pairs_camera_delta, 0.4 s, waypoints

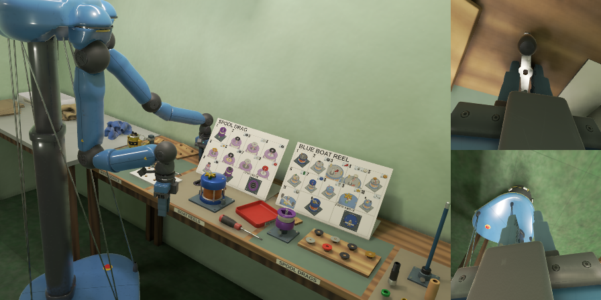R -219 215 1412, -9 93 36, -15 35 -93, 24. L -120 49 2176, -9 93 37, 89 24 -39, 21. Base. Camera 862, 8 -93 -36

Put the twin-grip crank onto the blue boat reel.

R: position x=+0 y=+0 z=+0 | L: position x=+1 y=-10 z=-4 grip=-21 | base forward=+0 left=+0 turn_left=+0.0
